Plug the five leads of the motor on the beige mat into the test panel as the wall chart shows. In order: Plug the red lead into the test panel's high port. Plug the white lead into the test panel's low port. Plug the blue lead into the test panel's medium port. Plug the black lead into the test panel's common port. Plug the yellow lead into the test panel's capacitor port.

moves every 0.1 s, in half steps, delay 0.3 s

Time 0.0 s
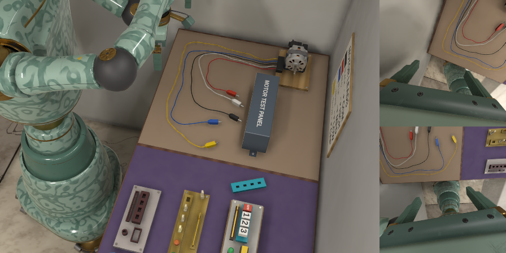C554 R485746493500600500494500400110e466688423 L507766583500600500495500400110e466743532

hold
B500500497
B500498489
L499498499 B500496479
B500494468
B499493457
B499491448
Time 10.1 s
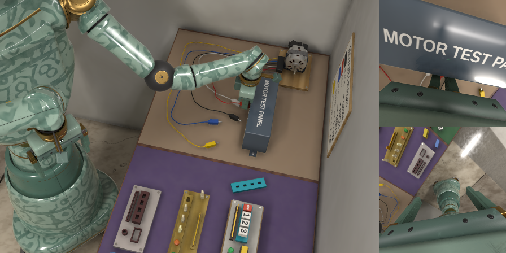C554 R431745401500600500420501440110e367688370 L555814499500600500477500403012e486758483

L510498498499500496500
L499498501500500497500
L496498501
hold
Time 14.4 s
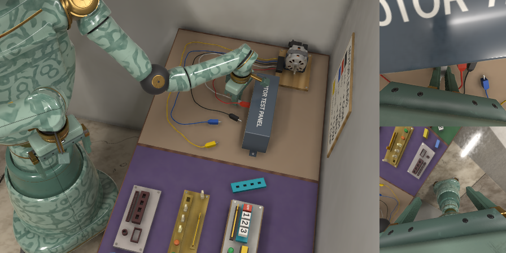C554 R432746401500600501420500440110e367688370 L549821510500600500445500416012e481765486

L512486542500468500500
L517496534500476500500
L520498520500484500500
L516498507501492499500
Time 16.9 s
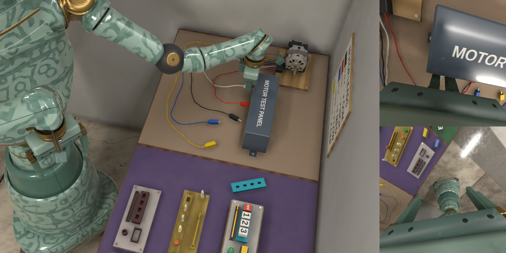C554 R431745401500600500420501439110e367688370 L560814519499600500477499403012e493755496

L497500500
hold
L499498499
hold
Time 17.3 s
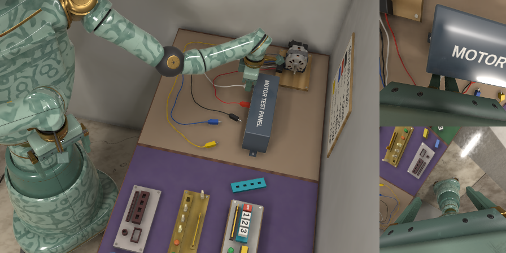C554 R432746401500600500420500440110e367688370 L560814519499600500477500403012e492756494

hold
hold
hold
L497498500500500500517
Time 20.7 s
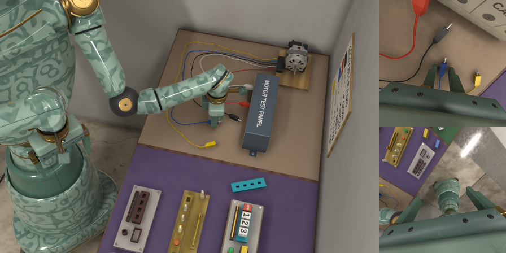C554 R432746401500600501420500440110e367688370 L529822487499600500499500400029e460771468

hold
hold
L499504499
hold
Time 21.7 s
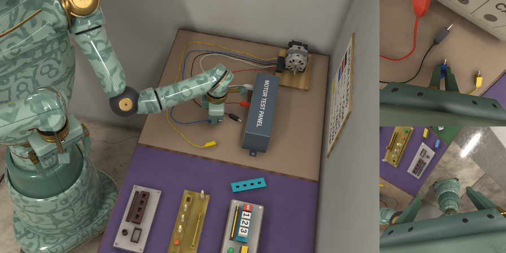C554 R432746401500600501420500440110e367688370 L529822488500600500498500400012e460771469

L553476563500514500500
L557492570500514500500
L557498567500514500500
L550510555501512499500
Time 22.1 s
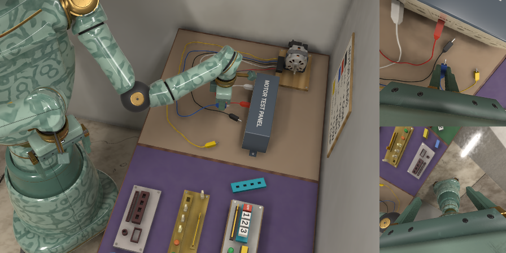C554 R432746400500600501420500440110e367688370 L535810495500600500490500400012e469766470

L543522539500510497500
L533524518
L525518503
L518508496501502499500
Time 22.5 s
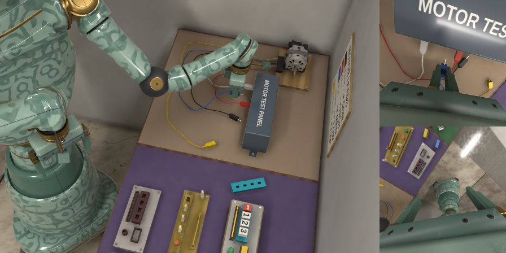C554 R432746401500600500420500440110e367688370 L548810509499600500480500402012e481763482

L511502497
hold
hold
hold
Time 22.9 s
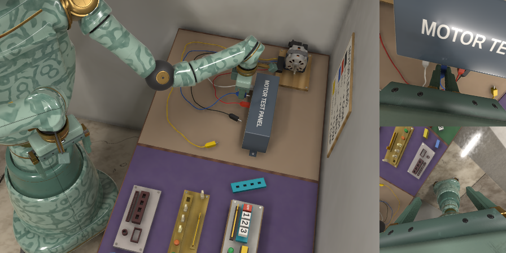C554 R432746401500600501420500440110e367688370 L554814510500600500477500403012e485762487

L501500499
L507500499
L511498497
L513498496
L510498498
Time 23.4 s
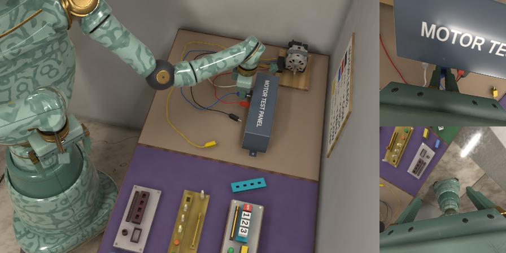C554 R432746401500600501420500440110e367688370 L554814510500600500477500403012e486762487

hold
L501498501499500499500
hold
hold
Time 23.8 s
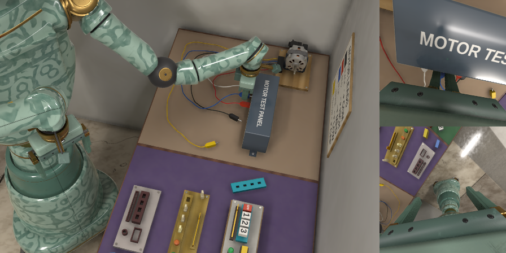C554 R432746401500600500420500440110e367688370 L556814509500600500477500403012e487760488

L510498498
L521498496500500497500
L527498493
L528498494499500496500
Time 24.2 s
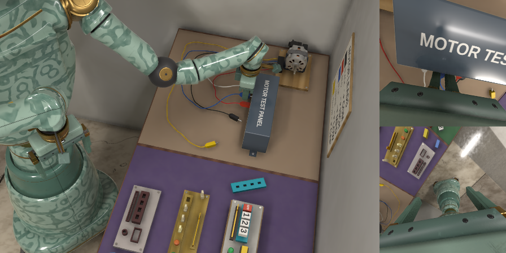C554 R432746401500600501420500440110e367688370 L556814509500600500477500403012e487760488

L527498496
hold
hold
hold
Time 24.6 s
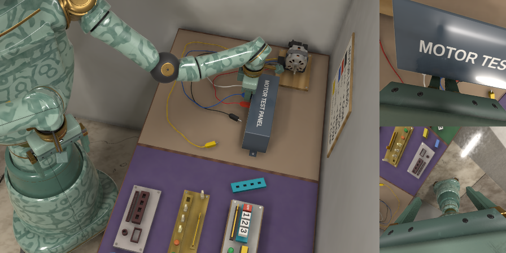C554 R431745401500600500420501439110e367688370 L558814509499600500477500403012e490757490

L513498498499498496500
L499498501
L497498500500498497500
hold
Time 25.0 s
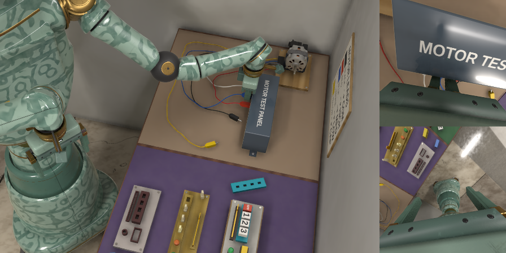C554 R431745401500600500420501440110e367688370 L558814509499600500477500403012e490757491

L499498499
hold
L499498499500500500510
hold
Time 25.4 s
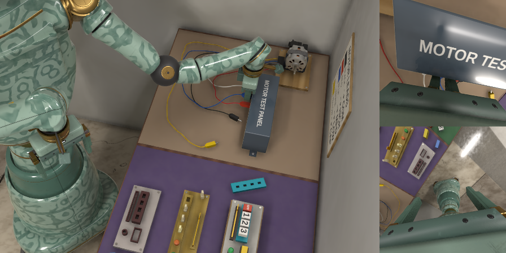C554 R432746400500600501420500440110e367688370 L558814509500600500477500403012e489759489

hold
hold
L499496501
L496478501500504500500
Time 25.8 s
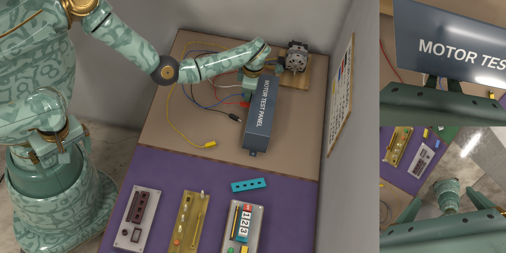C554 R432746400500600500420500440110e367688370 L558814509500600500478500403022e489759489

L490462496500508500500
L477466475500518500500
L464480451499526501500
L460494441499530501500e460520458
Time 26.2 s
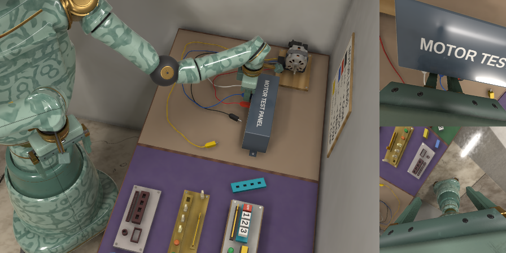C554 R432746401500600500420500440110e367688370 L558812509500600500476500403022e488759488

L461504442500532500500
L468522455500528500500
L477536466500522500500
L489536483500514500500
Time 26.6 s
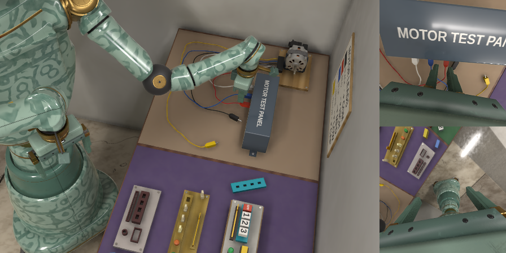C554 R432746401500600500420500440110e367688370 L552807502500600499463500407022e483761480

L496528496
L499514499499502501500
hold
L500498500500500500500
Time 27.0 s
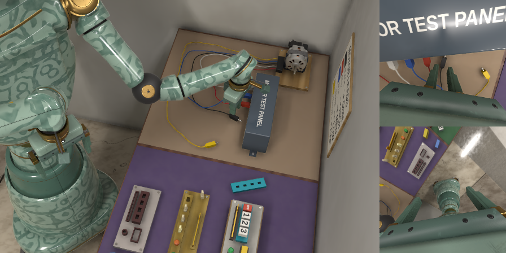C554 R432746400500600501420500440110e367688370 L546813493501600500446500416022e476765476

hold
L499502501
L499520501
L500536500
L500540503
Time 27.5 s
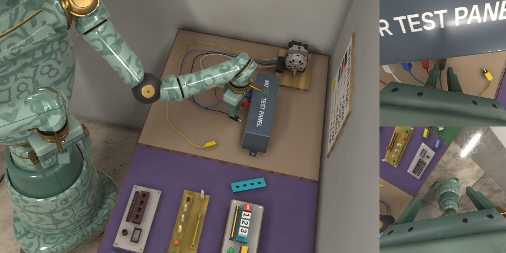C554 R432746401500600501420500440110e367688370 L546815493500600500445500417022e476765477

L500532503
L499516501
L497512500
L497512500501500501478
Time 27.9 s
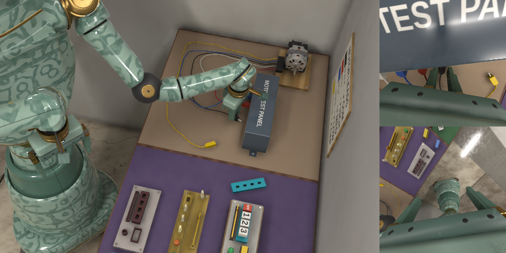C554 R432746401500600501420500440110e367688370 L546821493500600500445499417022e476767478

hold
hold
hold
hold
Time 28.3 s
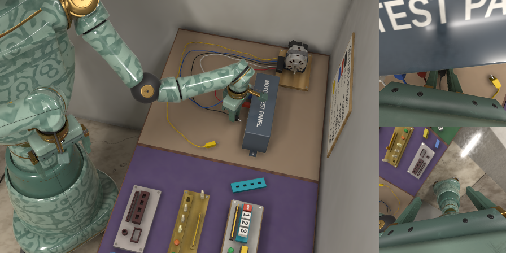C554 R432746400500600501420500440110e367688370 L547822493502600499445500417022e475767478

hold
L494490500500494506500
L494468497499490504500
L497448483500482500500
L491448463500476500500
L487466442500470500500
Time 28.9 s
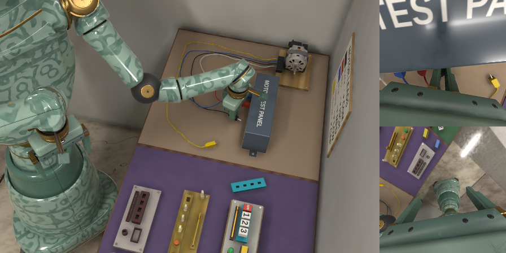C554 R432746401500600500420500440110e367688370 L546821493500600500447500415012e475767478

L484490428499470499500
L485500429500474497500
L488500441500480497500
L500500458499488499500
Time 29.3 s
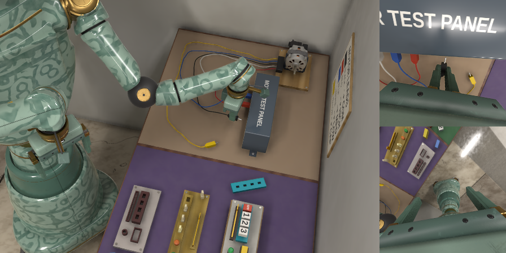C554 R432746401500600500420500440110e367688370 L544812484501600500464500407012e474764472

L510500473499494501500
L513500487
L510500496
L503498500499500499500
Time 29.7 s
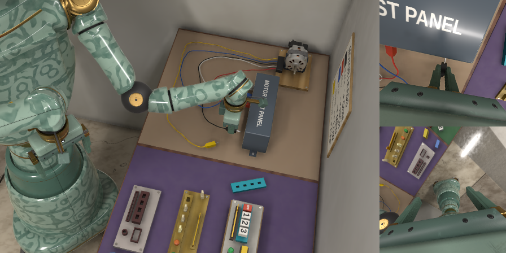C554 R432746400500600500420500440110e367688370 L543813472502600500476500403012e470763466

L500498500
hold
hold
L503500500
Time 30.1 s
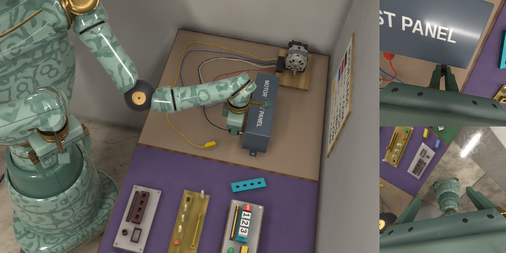C554 R432746401500600501420500440110e367688370 L544812471502600499477500403012e472761466

L506500500
L510498498
L513498498501500499500
hold
L506500500
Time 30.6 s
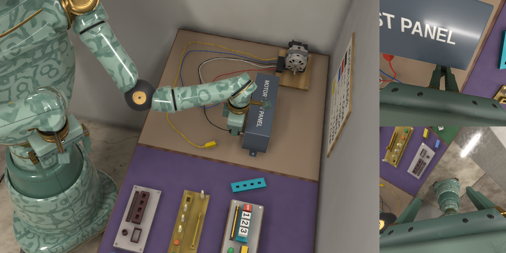C554 R432746401500600501420500440110e367688370 L545813471502600499477500403012e472761467

hold
hold
L510500498
L521498496499498499500
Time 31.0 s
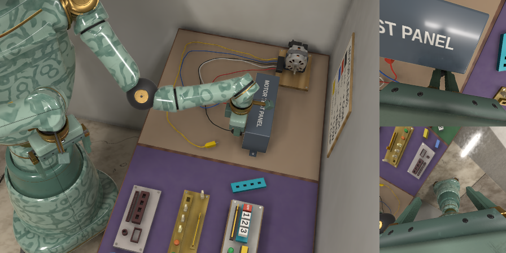C554 R432746400500600501420500440110e367688370 L547812470502600500477500403012e474760467

L528498494499500496500
L527500496
L528500494
hold
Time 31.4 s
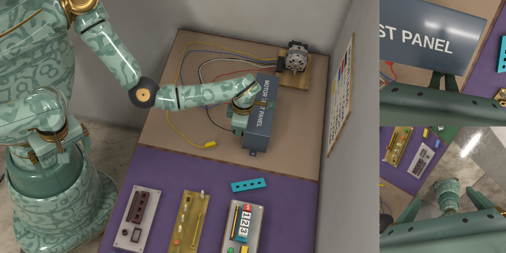C554 R432746401500600500420500440110e367688370 L548812470502600500478500403012e476759468

L527500496
hold
L525500497
L513500498499498496500
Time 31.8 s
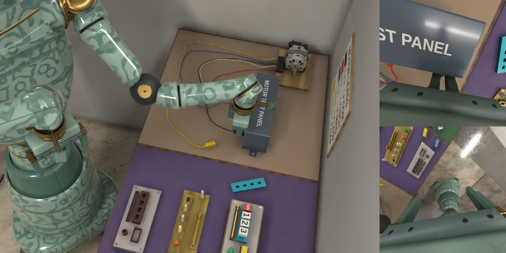C554 R431745401500600500420501440110e367688370 L549812470501600500477500403012e477758469

L500500500e486512497
L497500500
hold
L500500500500500500500
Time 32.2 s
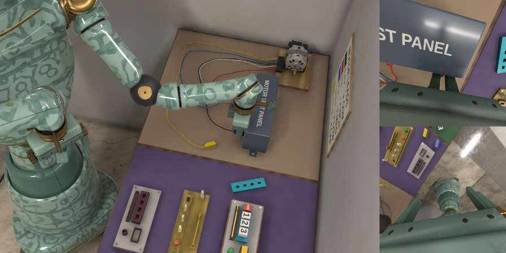C554 R432746401500600500420500440110e367688370 L549812470501600500477500403012e477759469

hold
hold
L497500500500500500517
hold
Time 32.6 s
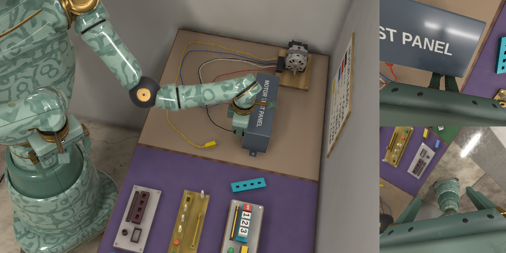C554 R432746401500600500420500440110e367688370 L549812470502600500478500403012e475760468

L499498501
hold
L499496501
L490480499500494500500
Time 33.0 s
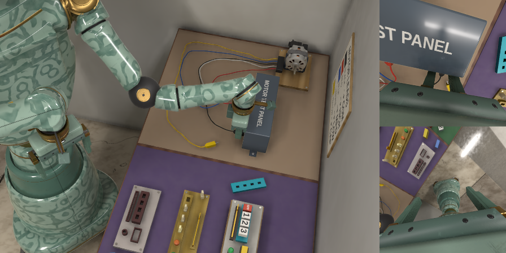C554 R432746401500600501420500440110e367688370 L548813470502600500478500403029e475760468

L480464497500488500500
L463470492500478500500
L449488486500470503500
L445498485500466503500
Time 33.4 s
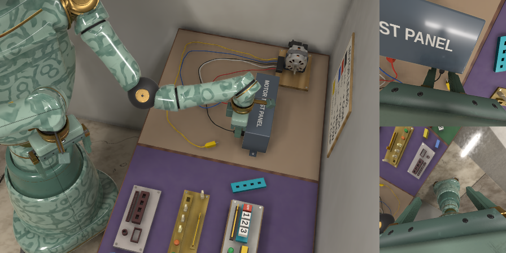C554 R432746401500600500420500440110e367688370 L547810470502600500481500402029e474760467

L448500485500466503500
L448502485501466501500
L450506485501466501500
L456520488500468503500
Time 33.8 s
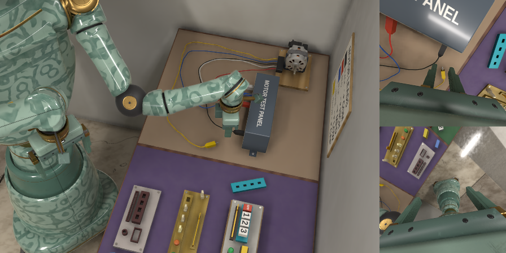C554 R432746400500600501420500440110e367688370 L537807467502600500502500400029e466761462

L465536490499472501500
L480538495500480500500
L491530497500490500500
L499514501
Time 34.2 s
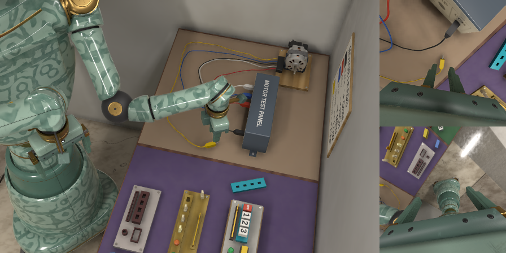C554 R432746400500600501420500440110e367688370 L527810464500600500527500404029e457764458

L500504503
hold
hold
L501518504
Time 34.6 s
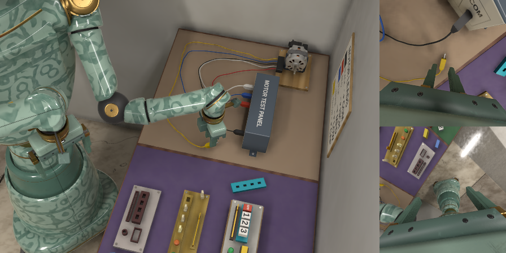C554 R432746401500600501420500440110e367688370 L525815464500600500533500406029e453767459

L503538506
L501540504499502501500
L500532503
L500516500
L500504500
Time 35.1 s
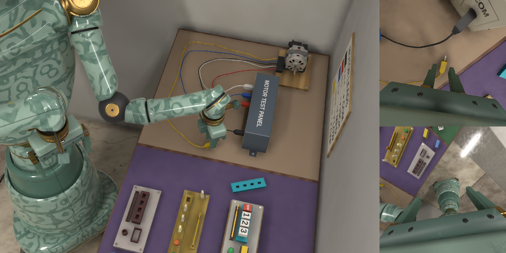C554 R432746400500600501420500440110e367688370 L526819464500600500533500406029e454768461

L500504500500500500472
hold
hold
hold
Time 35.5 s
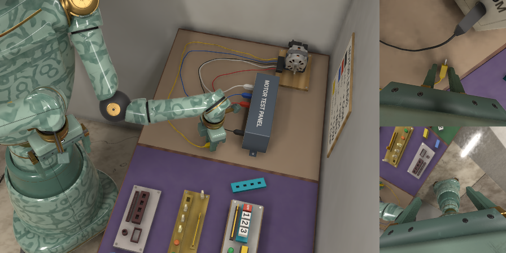C554 R432746401500600500420500440110e367688370 L526823464500600499532499405028e454769463

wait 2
L501482504500506500500
L506458508500514500500
L514438514500522500500
L521436524501528501500
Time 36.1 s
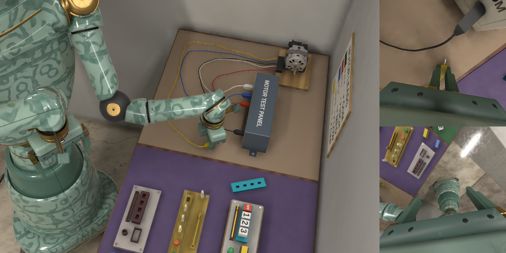C554 R432746401500600501420500440110e367688370 L526823464500600499532500405012e454769462

L533452535501534501500
L541472543500536500500
L546488551500534500500
L547498552500534500500
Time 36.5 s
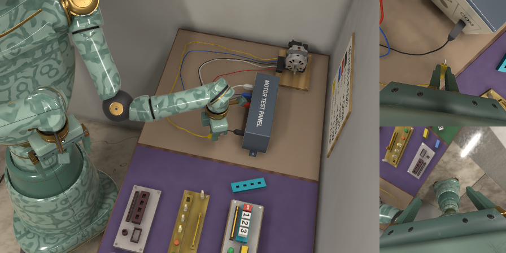C554 R432746400500600501420500440110e367688370 L529812467500600500517500402012e458766461

L543512542500530500500
L537522531499524499500
L531524514500516497500
L524516501500510497500
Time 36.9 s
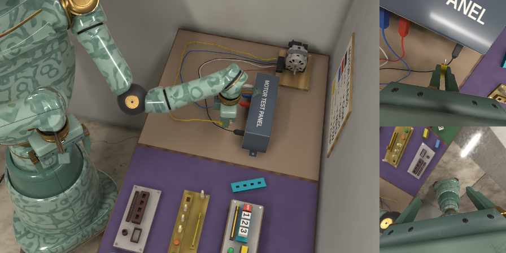C554 R432746401500600501420500440110e367688370 L538809478499600500491500400012e468763466

L517506497
L511500497
L504500499500500500500
L500500500
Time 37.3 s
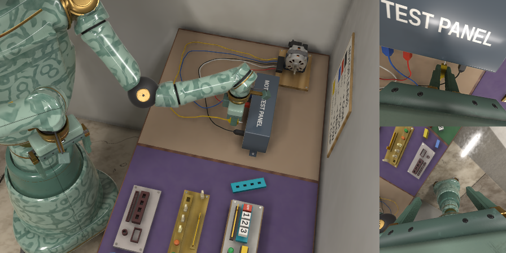C554 R432746401500600501420500440110e367688370 L545814481500600500478500402012e474763471

hold
hold
L503498500
L507498499
L511498497
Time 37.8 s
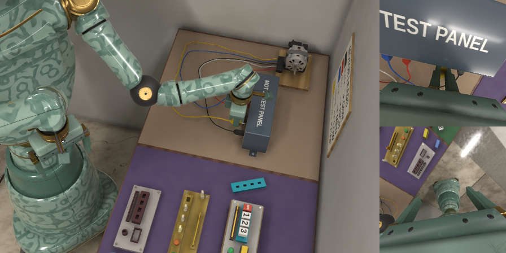C554 R432746401500600501420500440110e367688370 L547814481500600500477500403012e475763472

L511498497
L510498498
hold
L503500500
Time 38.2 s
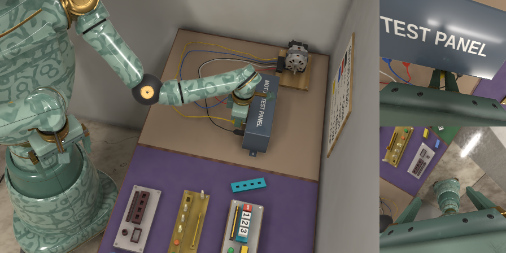C554 R432746401500600500420500440110e367688370 L548814480500600500478500403012e477762473

hold
L503500500
L511500497
L521500496500500497500
L528500494
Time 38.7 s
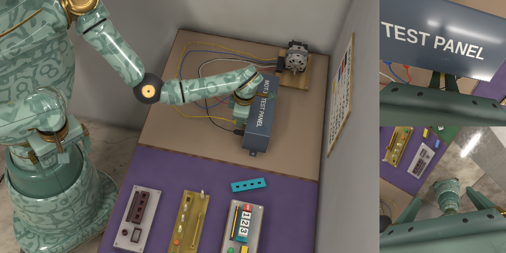C554 R432746401500600501420500440110e367688370 L549814480500600500477500403012e478761473

L528500494499500496500
L528500494
hold
hold
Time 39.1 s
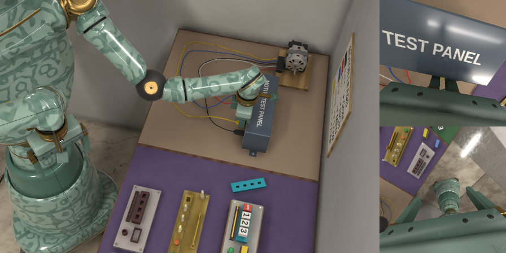C554 R431745401500600500420501440110e367688370 L551814480499600500477500403012e480759474

hold
L513500498499500496500
L499500501499500499500e487514499
L497500500
L497500500
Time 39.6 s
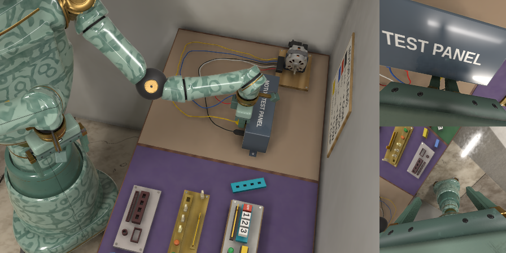C554 R431745401500600500420501440110e367688370 L551814480499600500477500403012e481759475

hold
hold
L499500499500500500517
hold
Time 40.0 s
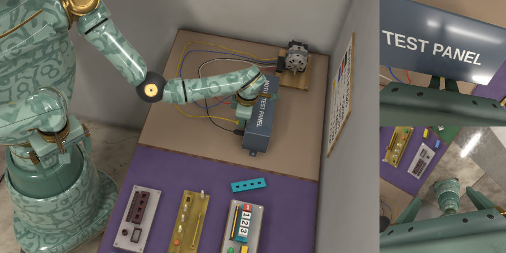C554 R432746400500600501420500440110e367688370 L551814480500600500477500403012e479761474

hold
L499498501
L499494501
L499478501
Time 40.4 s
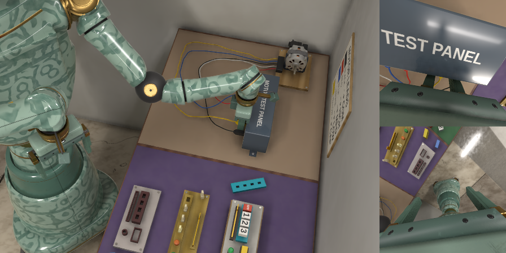C554 R432746400500600500420500440110e367688370 L551814479500600500477500403029e479761474

L499458501
L489440503
L476432504
L462438507
